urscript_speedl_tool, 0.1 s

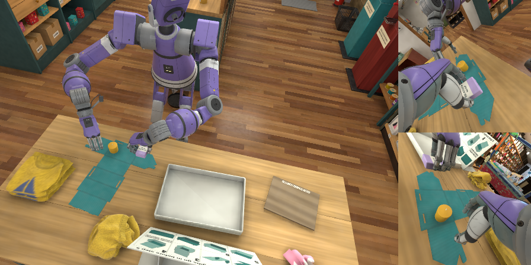R -390 970 715, 2 100 -3, 41 -3 -91, 59, tips 15 10 124, 21 83 125, 4 83 125, -12 84 122. L -182 950 668, 0 100 0, 94 0 -33, 40, tips 16 -17 124, 21 -72 126, 4 -71 125, -12 -71 121. Base. Camera 1042, 6 77 63, 100 -8 0

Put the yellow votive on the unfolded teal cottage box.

speedl(in_tool([-0.154, -0.068, 0.011, -0.06, -0.01, -0.62]), a=5) # right
rq_move(101) # right
set_thumb([-0.001, 0.017, 0.000]) # right
set_index([0.000, 0.000, 0.000]) # right
set_middle([0.000, 0.000, 0.000]) # right
set_ring([0.000, 0.000, 0.000]) # right
speedl(in_tool([0.011, -0.177, 0.080, 0.00, 0.00, 0.00]), a=5) # left
rq_move(189) # left
set_thumb([0.000, 0.000, 0.000]) # left
set_index([0.000, 0.000, 0.000]) # left
set_middle([0.000, 0.000, 0.000]) # left
set_ring([0.000, 0.000, 0.000]) # left
set_base([0.000, 0.000, 0.00])
